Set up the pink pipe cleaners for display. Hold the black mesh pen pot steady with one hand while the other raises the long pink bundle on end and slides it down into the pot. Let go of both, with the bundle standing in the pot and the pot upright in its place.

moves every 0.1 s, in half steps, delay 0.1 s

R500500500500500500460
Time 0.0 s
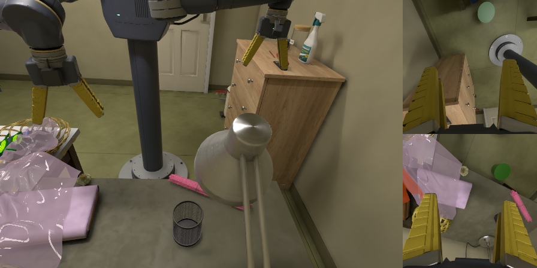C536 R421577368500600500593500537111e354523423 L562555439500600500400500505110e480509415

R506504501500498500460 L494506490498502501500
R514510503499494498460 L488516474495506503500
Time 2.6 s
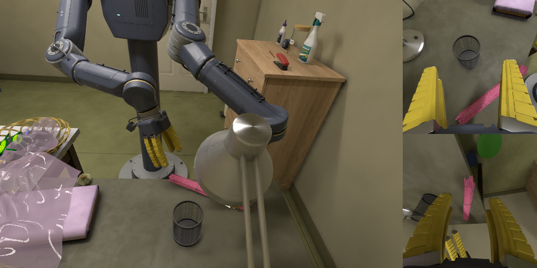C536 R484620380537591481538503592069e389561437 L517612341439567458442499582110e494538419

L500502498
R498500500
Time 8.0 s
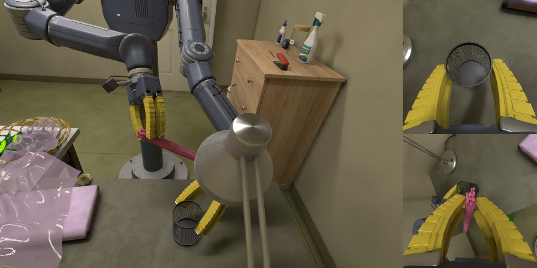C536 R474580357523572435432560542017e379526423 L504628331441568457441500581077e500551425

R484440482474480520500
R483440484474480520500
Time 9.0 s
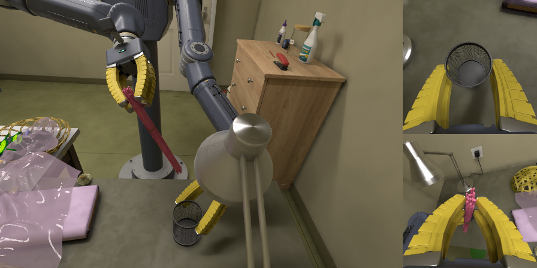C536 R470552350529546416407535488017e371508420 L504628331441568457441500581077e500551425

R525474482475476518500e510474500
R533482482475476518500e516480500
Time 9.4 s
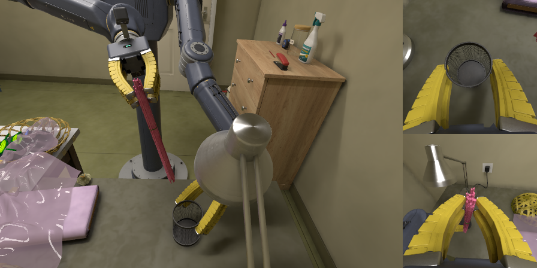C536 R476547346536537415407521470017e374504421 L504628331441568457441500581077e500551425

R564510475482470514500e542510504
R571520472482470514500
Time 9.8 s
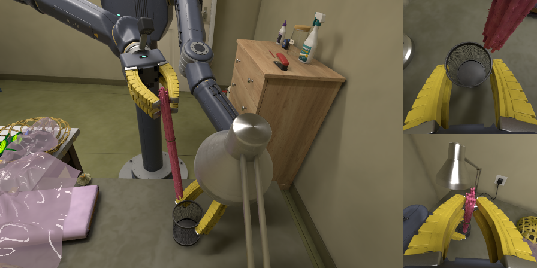C536 R489550341550531419414505449017e383506421 L504628331441568457441500581077e500551425

R529514491495488503500
R511506497
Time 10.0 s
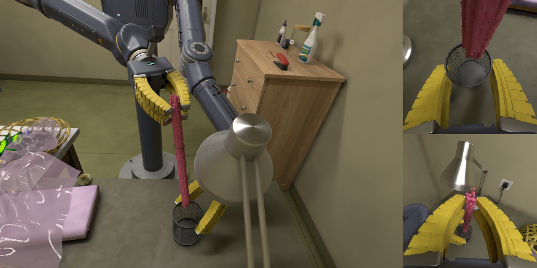C536 R494552339554530421417502445017e388508422 L504628331441568457441500581077e500551425

hold
hold
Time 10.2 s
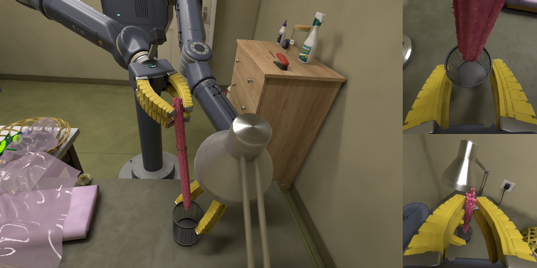C536 R494552339555530422418502443017e389509422 L504628331441568457441500581077e500551425

R504518493504502501500
R509538488505502503500
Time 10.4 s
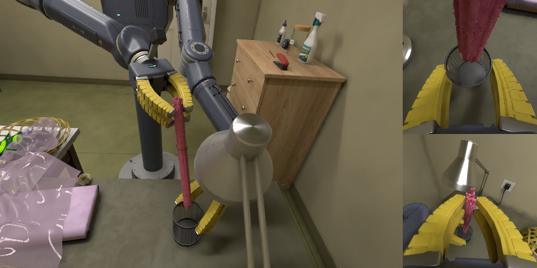C536 R494553339554530422418502443017e389509422 L504628331441568457441500581077e500551425

R516558483507500506500
R518570478508500508500
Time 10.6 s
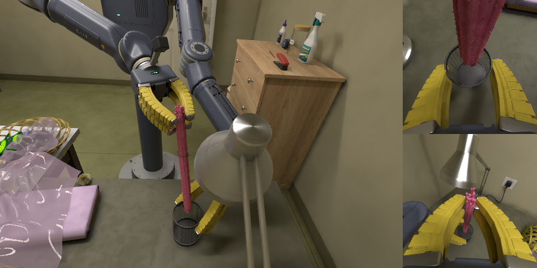C536 R496559336554533422417502444017e394512423 L504628331441568457441500581077e500551425

R520574476510500509500
R519574480510502509500e566540525
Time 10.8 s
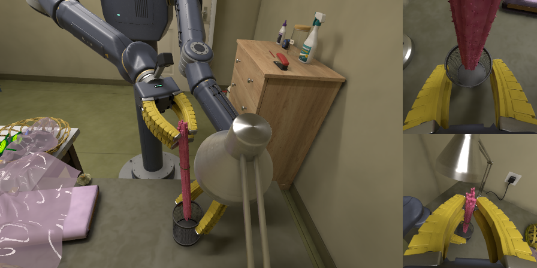C536 R498565334553537423417502444017e397513424 L504628331441568457441500581077e500551425

R514564485508502508500e556546524
R511554490508502508500e548542524
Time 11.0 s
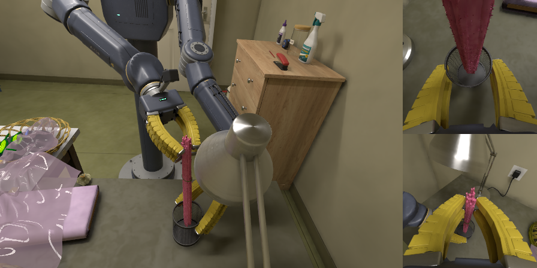C536 R500574332551542425417501444017e407520428 L504628331441568457441500581077e500551425

R506540491e540532520
R506528493503500503500e533524518
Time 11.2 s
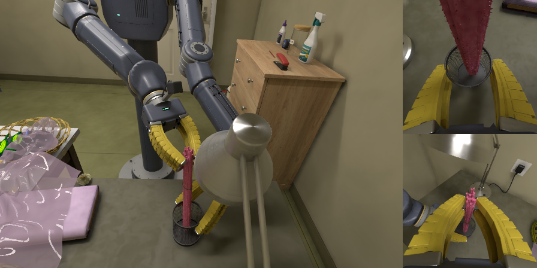C536 R501578331550544426417501444017e409522429 L504628331441568457441500581077e500551425

R503516497e518516511
Re507506504
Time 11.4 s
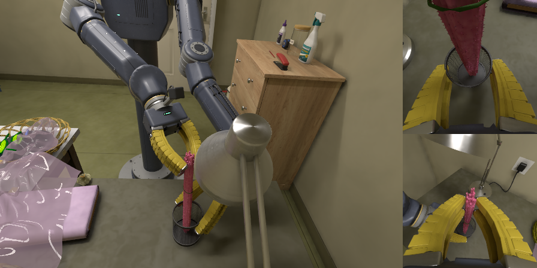C536 R501579330550545426417500444017e413525431 L504628331441568457441500581077e500551425

hold
hold
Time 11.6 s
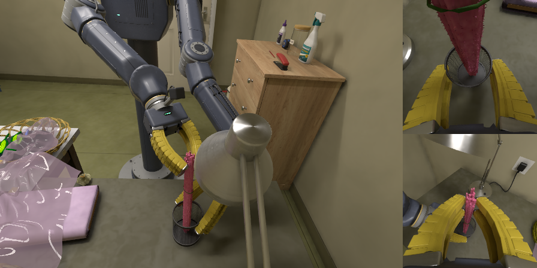C536 R501579330550545426417500444017e414525431 L504628331441568457441500581077e500551425

R500510502502500500540 L500502500500500500533
R500510502502500500540
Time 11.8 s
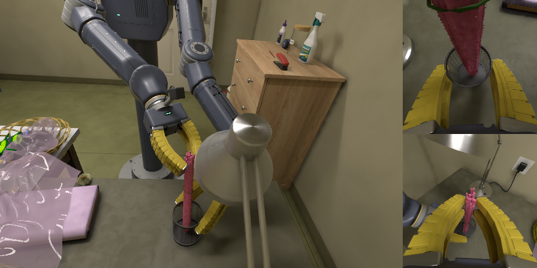C536 R501579331550545426417500444017e414525431 L504628331441568457441500581077e500551425

R500510502502500500540
R500506500500500500540
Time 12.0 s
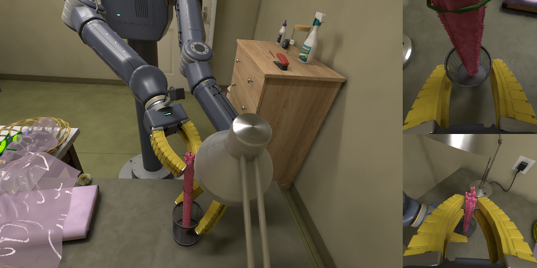C536 R501581331550545426417501444033e414525432 L504628331441568457441500581077e500551425

R500498500500500500540
hold
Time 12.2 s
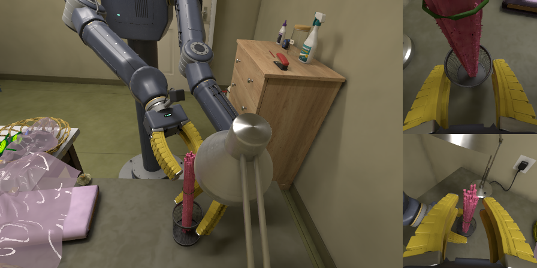C536 R501581331550545426417500444053e414525432 L504628331441568457441500581089e500551425

hold
hold
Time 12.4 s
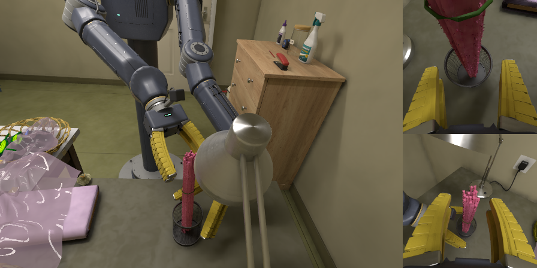C536 R501581331550545426417501444074e414525432 L504628331441568457441500581110e500551425

R498500501 L504496501
R491494512 L514484510
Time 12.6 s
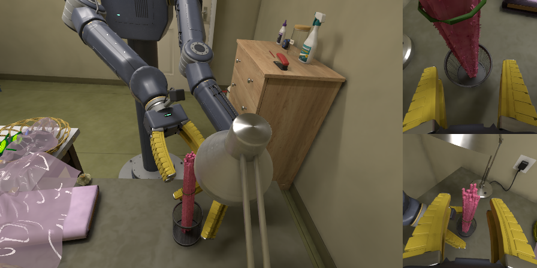C536 R501581331550545426417501444074e414525432 L504628331441568457441500581110e500551425

R482486524 L526468521
R469472542 L540446537e458450477
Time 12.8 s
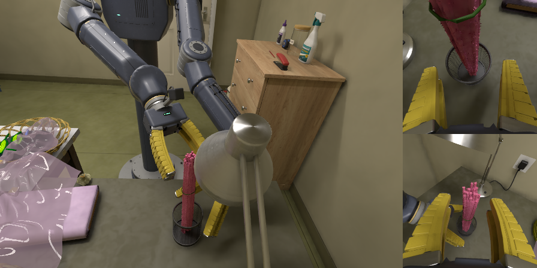C536 R499579333550545426417500444074e408523429 L507625333441568457441500581110e497549423

R463466559 L549430551e459434473
R454460567 L549424562
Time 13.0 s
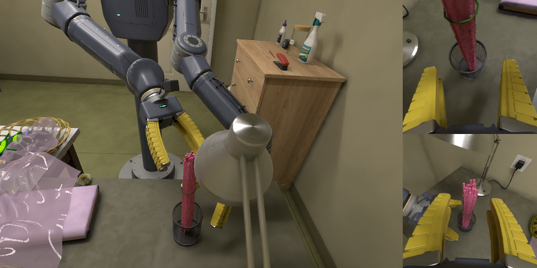C536 R496576339550545426417500445074e397519425 L512618338441568456441501581110e492542421

R453460571 L544426564
R454460569 L534440556
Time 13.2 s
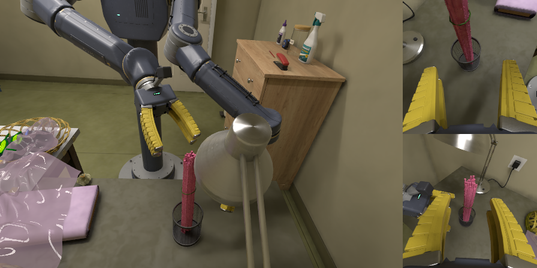C536 R491571346550545426417500445074e387516422 L517610345441568456441501580110e488535418

R457466566 L522456543
R465476551 L511476523
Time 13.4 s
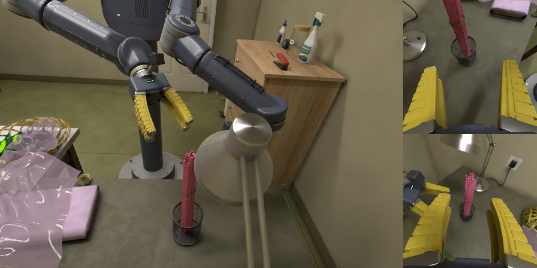C536 R487568352550545426417500444074e382514421 L519606349441568456441501580110e487532418

R475484535
R487494519
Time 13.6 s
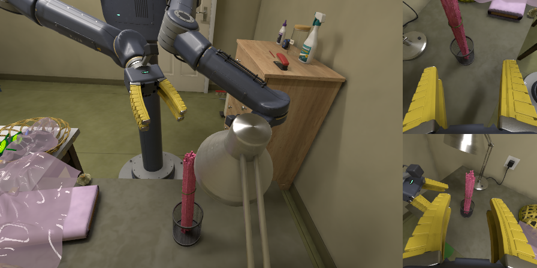C536 R484566357550545426417500444074e376512421 L520604351441568456441501581110e487530417

hold
hold
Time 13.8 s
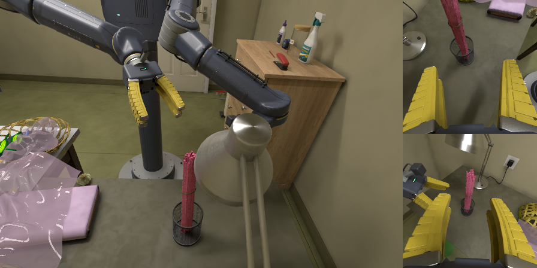C536 R483565358550545426417501444074e374511421 L520604351441568457441500581110e487530417

hold
R500500500
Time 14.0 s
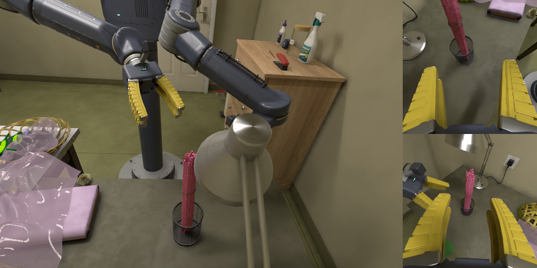C536 R483565358550545426417501444074e373511421 L520604351441568457441500581110e487530417

hold
hold
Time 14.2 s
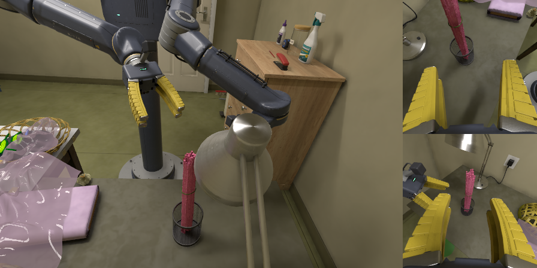C536 R483565358550545426417501444074e373511421 L520604351441568457441500581110e487530417

hold
hold
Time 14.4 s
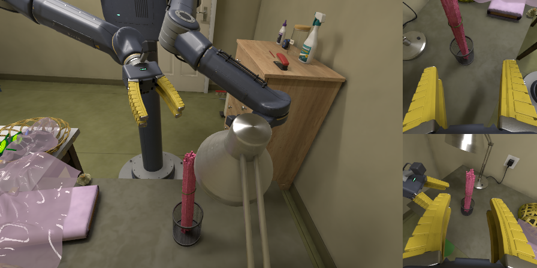C536 R483565358550545426417501444074e373511421 L520604351441568457441500581110e487530417

hold
hold
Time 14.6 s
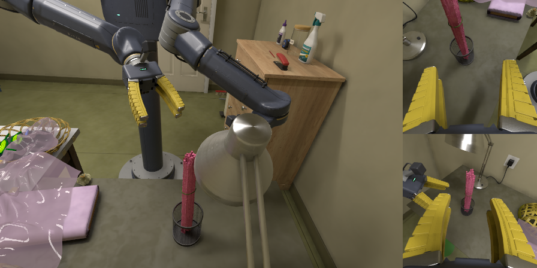C536 R483565358550545426417501444074e373511421 L520604351441568457441500581110e487530417

done
